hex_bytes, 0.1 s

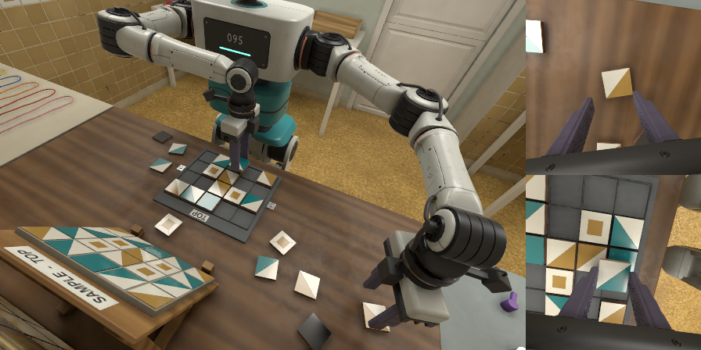R -25 496 541, 0 100 1, 41 0 91, 47. L 265 503 157, -1 100 1, -15 1 -99, 62. Base. Camera 555, 6 71 70, 100 -9 0

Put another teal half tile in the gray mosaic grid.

78B81D809800800800B52847825806800800800844800800800
